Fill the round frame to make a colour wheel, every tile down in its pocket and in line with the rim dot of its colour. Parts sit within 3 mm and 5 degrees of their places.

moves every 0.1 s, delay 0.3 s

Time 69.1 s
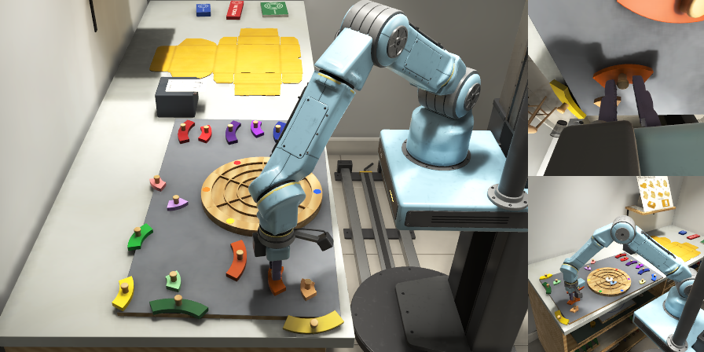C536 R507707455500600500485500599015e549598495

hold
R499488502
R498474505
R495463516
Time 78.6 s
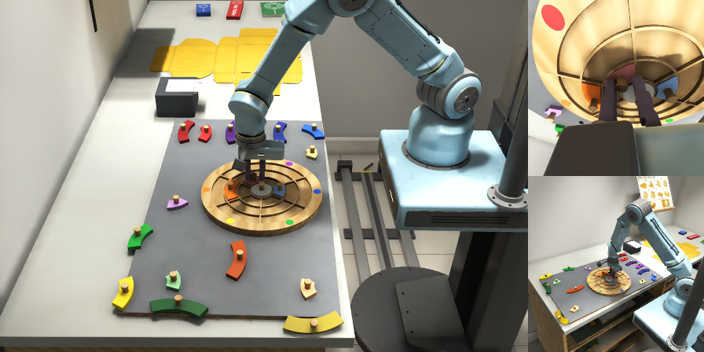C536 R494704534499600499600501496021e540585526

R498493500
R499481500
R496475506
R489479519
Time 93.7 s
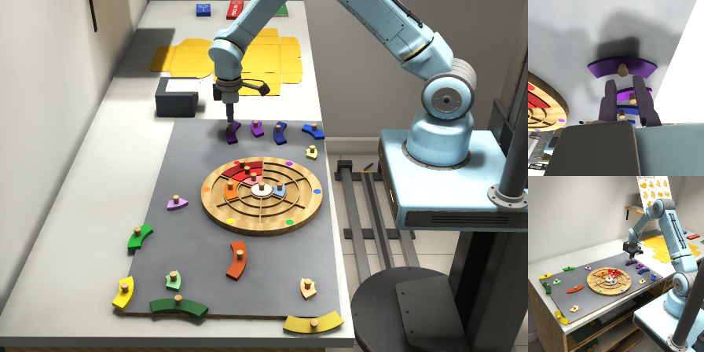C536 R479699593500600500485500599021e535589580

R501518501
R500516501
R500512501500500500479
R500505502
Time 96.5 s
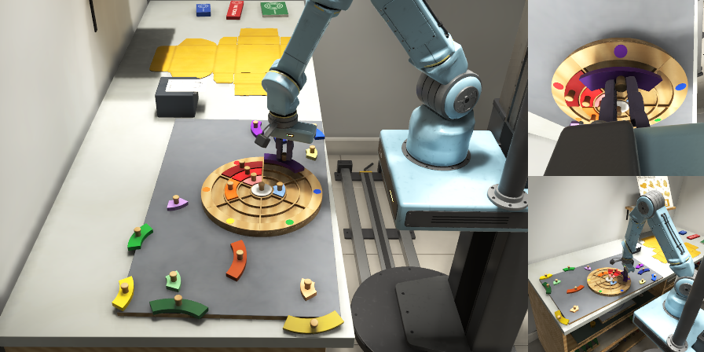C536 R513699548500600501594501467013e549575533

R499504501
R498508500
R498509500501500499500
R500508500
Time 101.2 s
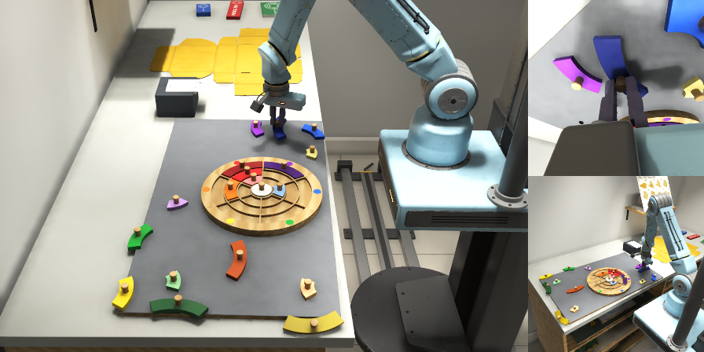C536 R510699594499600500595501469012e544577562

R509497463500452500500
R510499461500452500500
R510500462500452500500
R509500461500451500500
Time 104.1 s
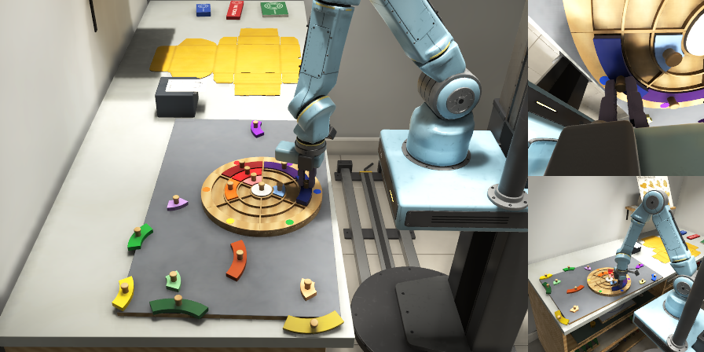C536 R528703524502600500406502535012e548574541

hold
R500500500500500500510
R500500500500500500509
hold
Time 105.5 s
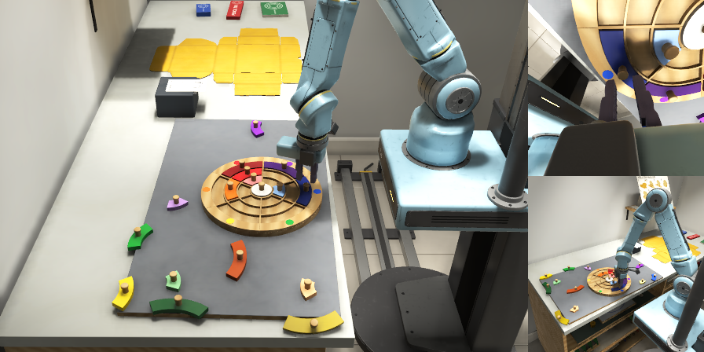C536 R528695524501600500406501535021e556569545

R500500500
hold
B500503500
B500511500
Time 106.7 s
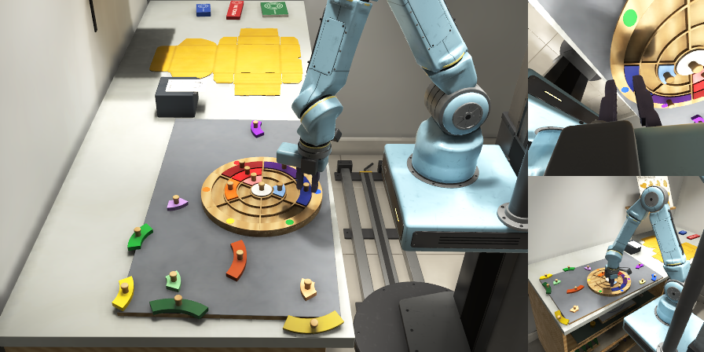C536 R528692500500600500406500535021e557568518

B499554500
B499548500
B499539500
B500528500
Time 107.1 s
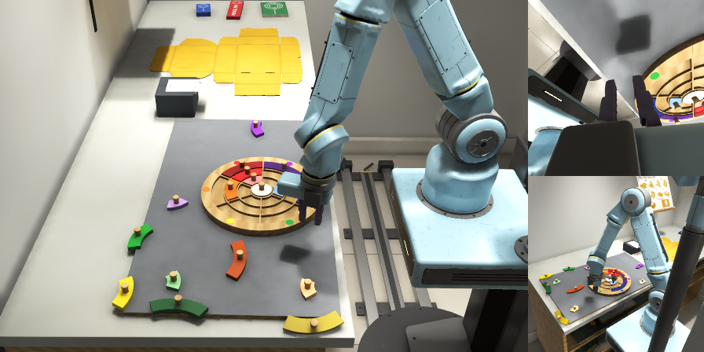C536 R527692473500600500406500535021e557568492

B500516500
R500500500
hold
hold
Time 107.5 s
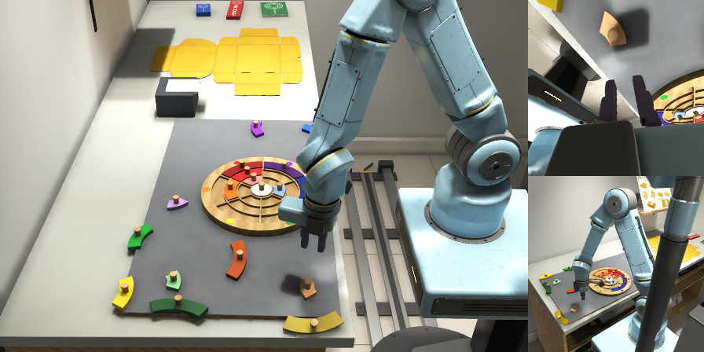C536 R527692457500600500406500535021e557568479

hold
hold
hold
R500500490503500500500
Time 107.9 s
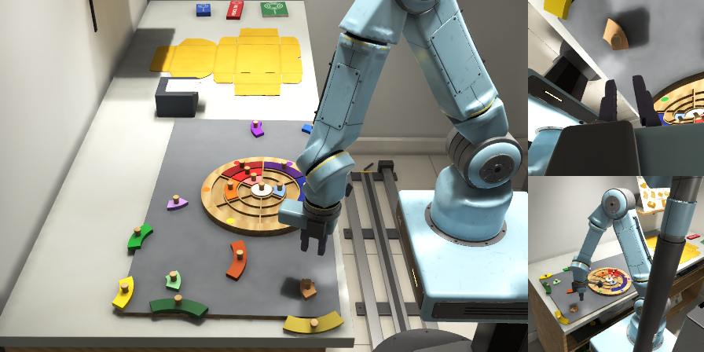C536 R527692457500600500406500535021e557568479

R499501479506500500500
R499501467508500500500
R499501460510501500500
R499502455512501500500
R498504455512501499500
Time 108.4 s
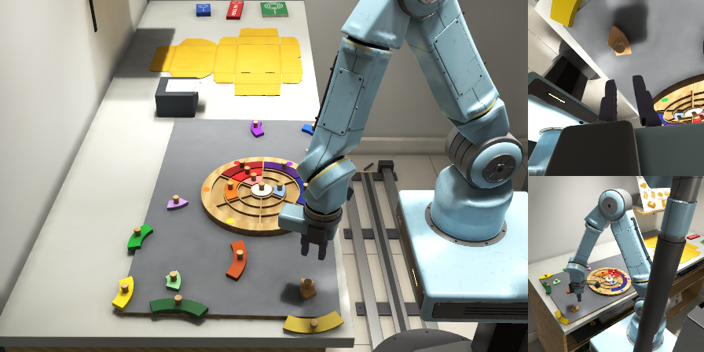C536 R527692451500600506406498535021e557569470

R498511460511501499500
R499518469509500500500
R500520480505500500500
R500517492502500500500
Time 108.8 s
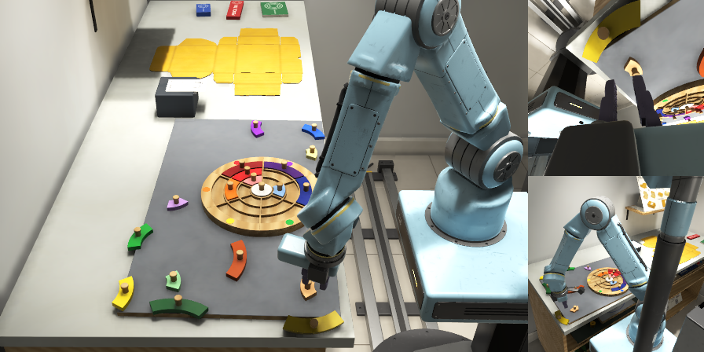C536 R526694432501597523407493535021e555576452

R499510499
R500504499
hold
hold
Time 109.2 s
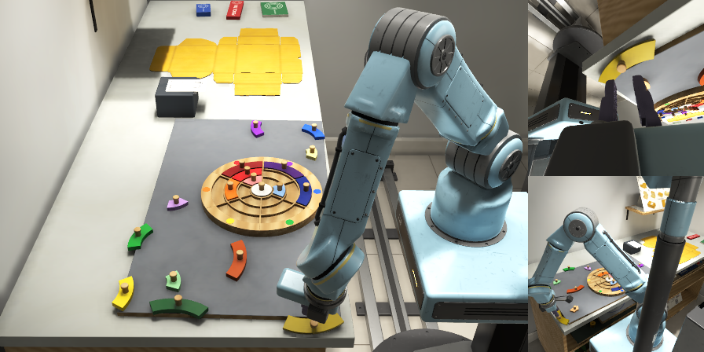C536 R526702425501595530407490535021e552583443

R500508503503500500500
R500516506507500500500
R500518506
R500513505501500500479
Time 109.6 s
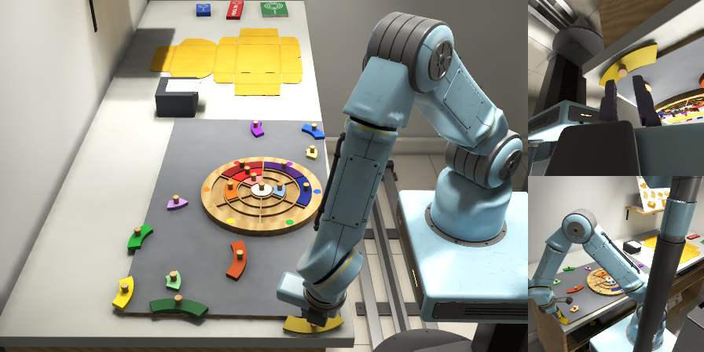C536 R526703425501595531407490535021e552584442

R498507504
hold
R499500501
hold
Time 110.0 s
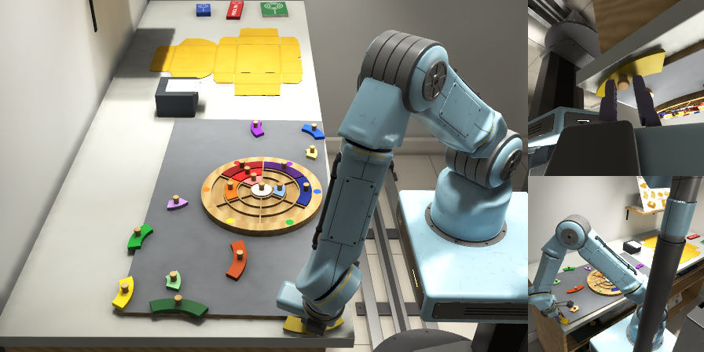C536 R526709428501593536407488534014e550589439

hold
hold
R500488500
R500474501
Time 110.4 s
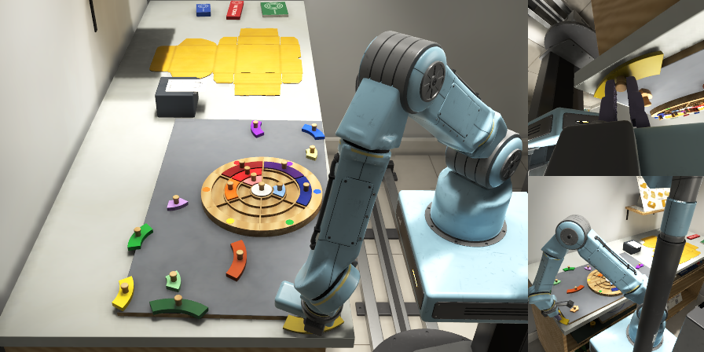C536 R526709428501593535407488534013e550589439

R498460506499501501500
R494454513499503501500
R486459526497506502500
R480473538494509503500
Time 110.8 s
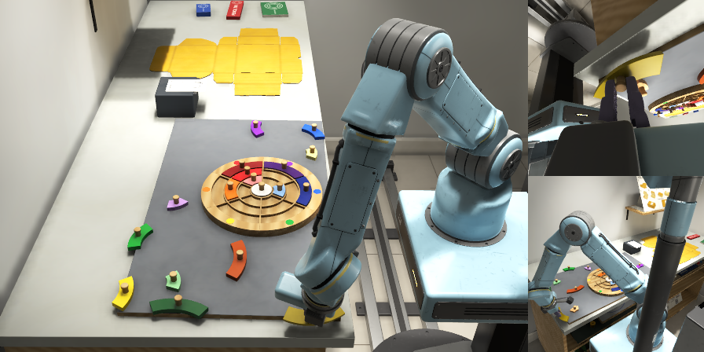C536 R525699429501594535407488535013e554582444

R476486545493511503500
R474495550493512504500
R473500550493512504500
R474500549493512503500
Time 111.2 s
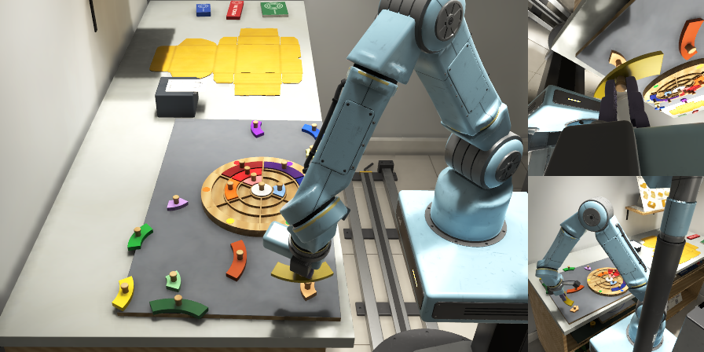C536 R517686444501596528413487547013e557572460

R473500550493512503500
R473500550493512503500
R474500549492513502500
R474500550492513502500
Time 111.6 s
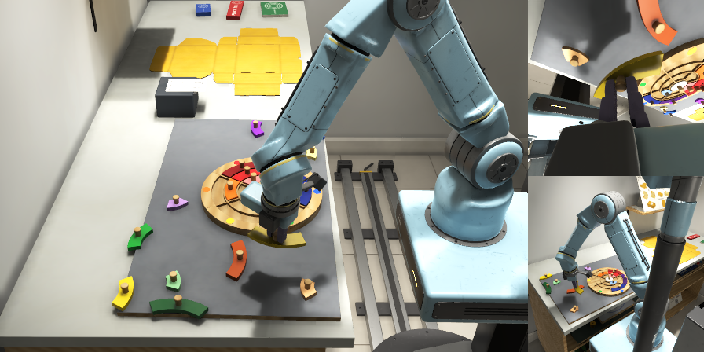C536 R506686466500599517424489564013e553571474

R473501551493512502500
R475505548493512501500
R479515539494510501500
R484526529496507500500
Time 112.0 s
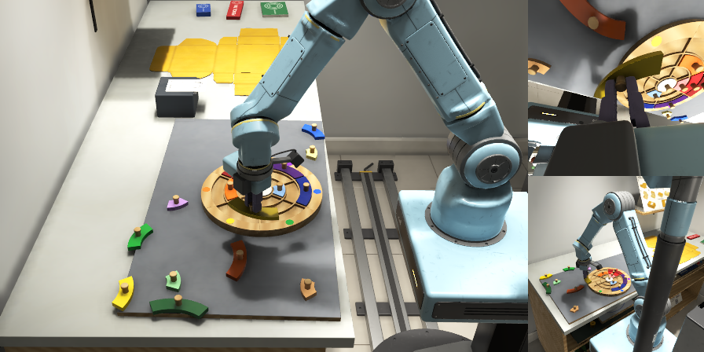C536 R494686488500600506438495578013e548573491

R492527515498504500500
R498523505
R500512500
hold
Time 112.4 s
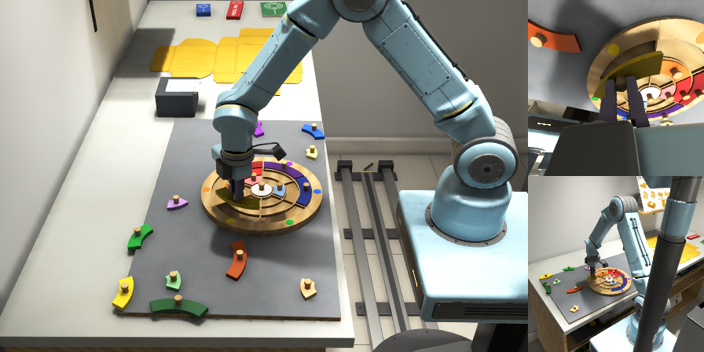C536 R487695501500600499447501585013e540581502

hold
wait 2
R501505500
R502509500499500501500
R501510500
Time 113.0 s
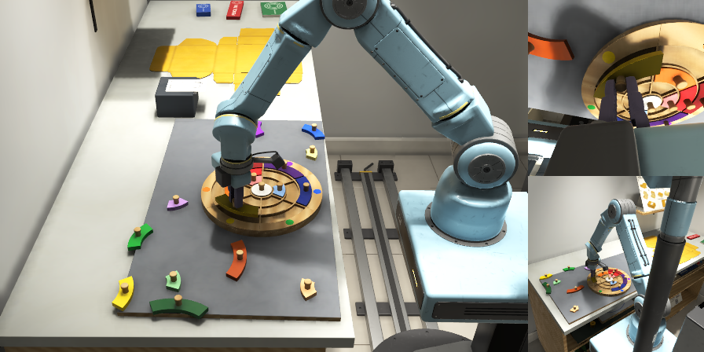C536 R487698501499600499447501585013e538582502

R500508500
R500507500
R500506500
hold
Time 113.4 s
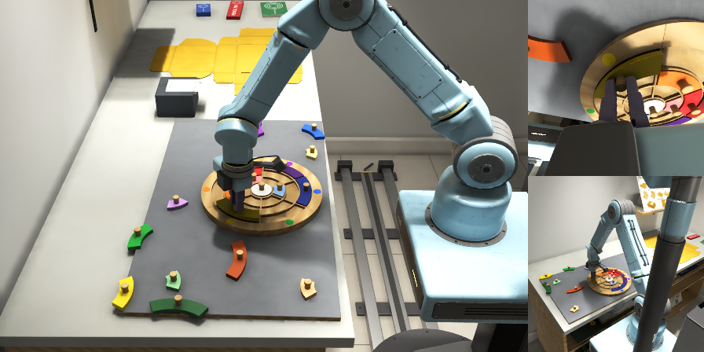C536 R488702501499600498447501585013e536584503

hold
hold
R500500500500500500510
R500500500500500500508
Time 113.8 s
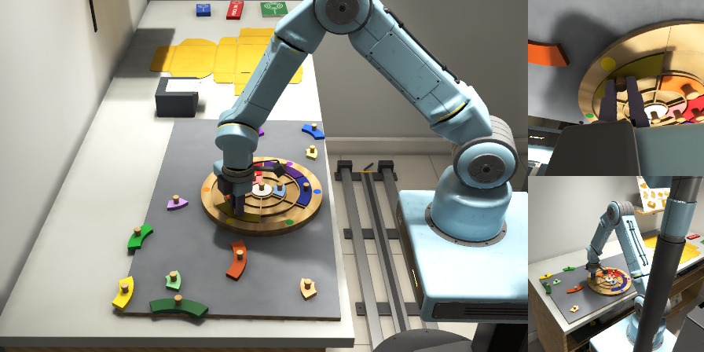C536 R488704501499600498447501585013e535585503

hold
hold
hold
R501500498
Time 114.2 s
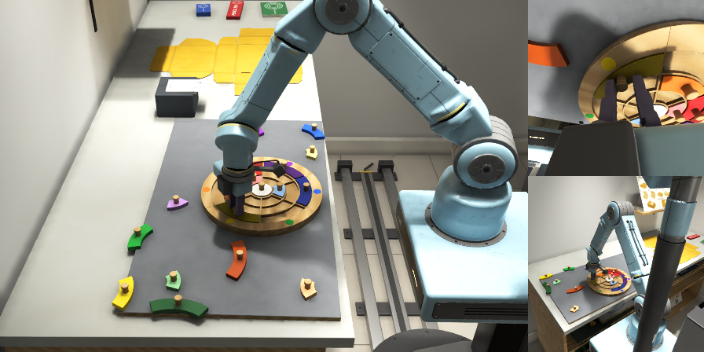C536 R488704501499600498447501585021e535585503

R502493498
R501481499
R496475493
R488478481500499500500
R481486468501497499500
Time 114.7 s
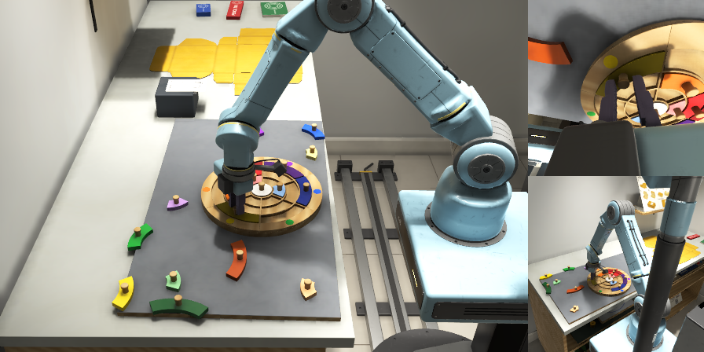C536 R488700501499600498447501585021e538583502

R475493459501497499500
R472497453500497499500
R471500453500497500500
R471500454500496500500
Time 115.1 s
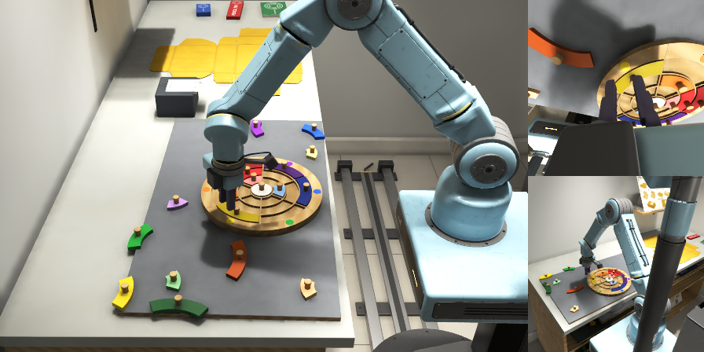C536 R480693488499600499445500583021e537582494

R472500453500496500500
R473503455501497500500
R475507460501497500500
R481511469
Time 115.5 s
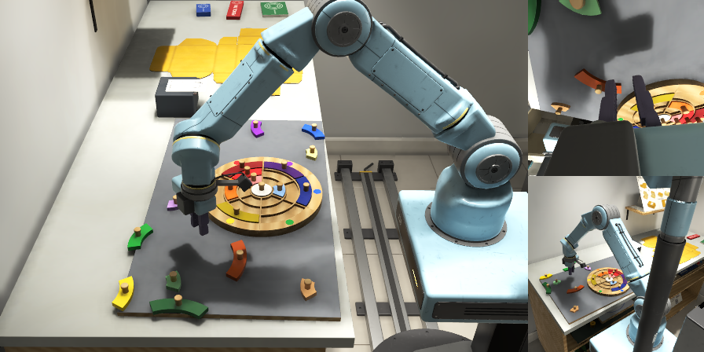C536 R467693468500600499440501580021e530590483

R489515482500499500500
R495513493
R498507498
hold
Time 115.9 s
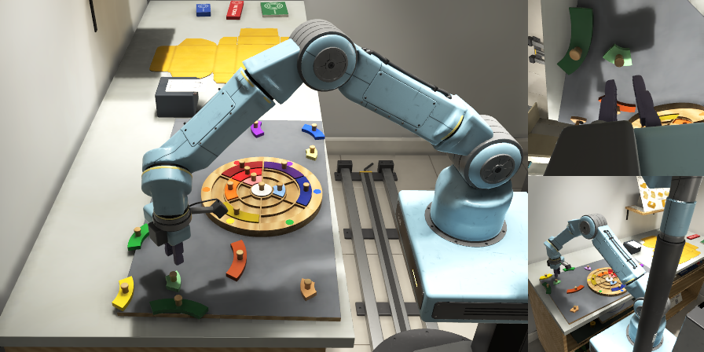C536 R459697454500600500438500578021e524600474

hold
R500500500
R500502500
R500509500
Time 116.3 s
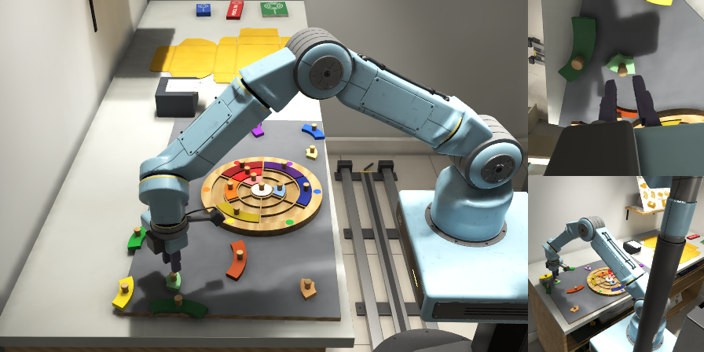C536 R459699454500600500438500578021e523601474

R501517501
R500518501
R499514501500500500479
R499508501
R499503502
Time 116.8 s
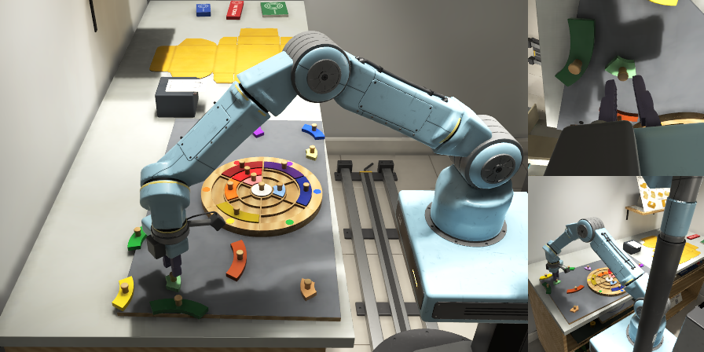C536 R459704454500600500438500578021e521604473

hold
hold
hold
R501486500
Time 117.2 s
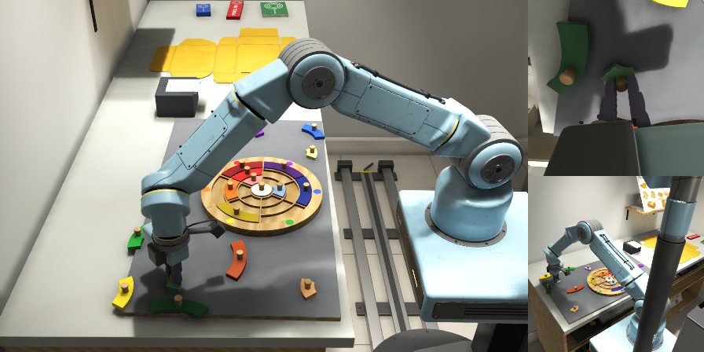C536 R458707454500600500438500578013e520606474

R503472503500502500500
R511463515500508500500
R520463528500516500500
R529475539499523500500
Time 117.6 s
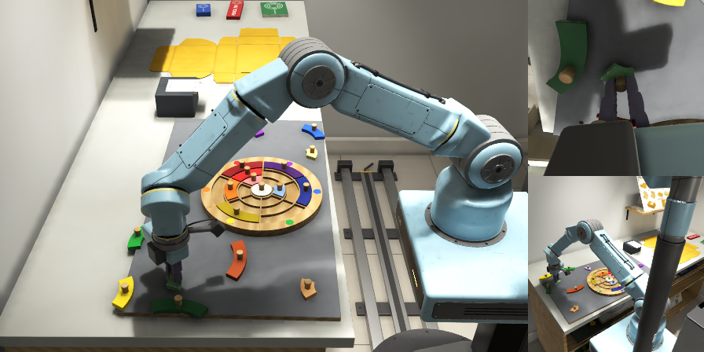C536 R459703455500600500438500579013e523602474

R536488547499527499500
R538497550500529499500
R539499551500530499500
R538500550500530499500
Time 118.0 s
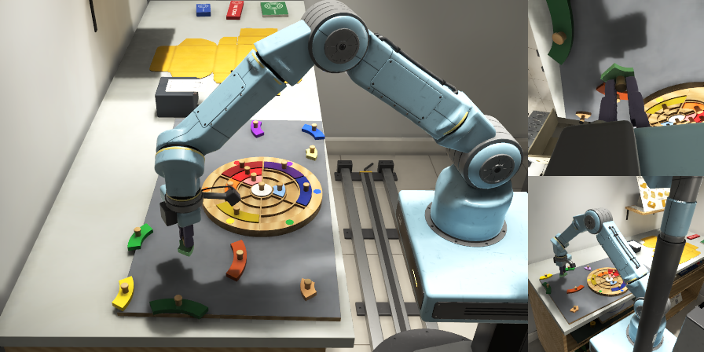C536 R469690468500600499461500592013e533586481

R539501552500530499500
R538501550500529500500
R538502550501530500500
R534507545501527499500
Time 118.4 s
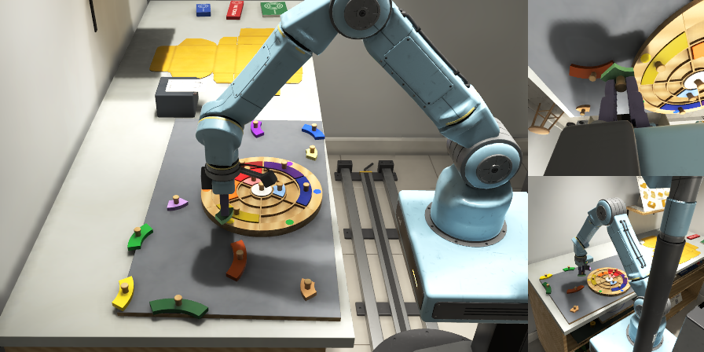C536 R486690490500600499506501600013e542577489

R529514539500523499500
R516520523500513500500
R506520508500504500500
R501513501
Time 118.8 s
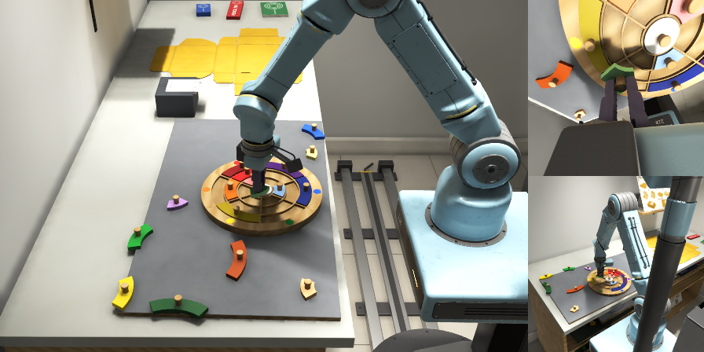C536 R502692511500600500547500588013e547574497

hold
hold
hold
R500504499501501500500
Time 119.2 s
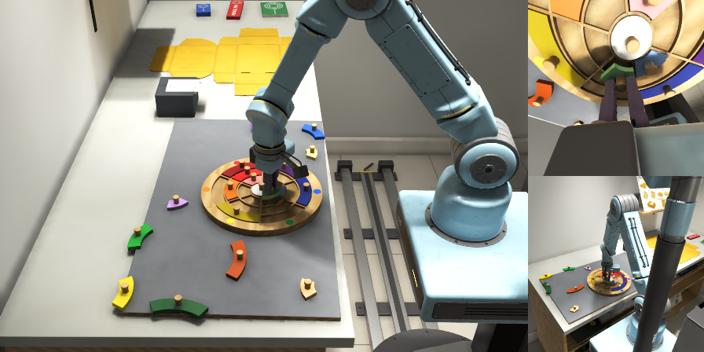C536 R505699515500600499554500584013e544577500

R500508498
R500510499
R500509500500500499500
R500507500
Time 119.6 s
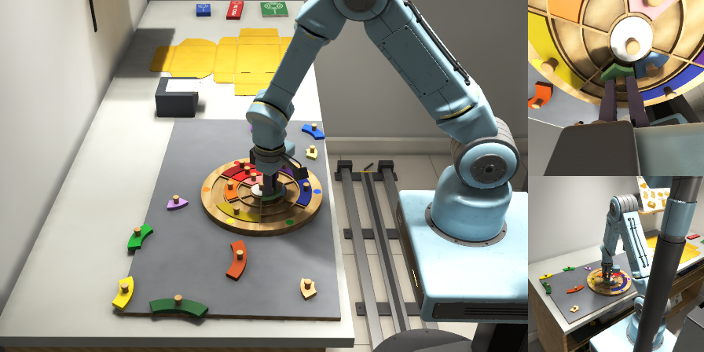C536 R505700514500600500554500584013e542578499

R499505500
R500503500
hold
hold
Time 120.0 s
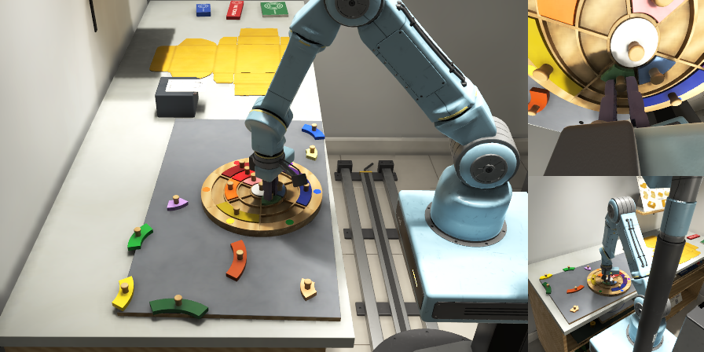C536 R505704514501600500554499584013e540580499

R500501500500500500510
R500501500500500500508
hold
hold
R500500499
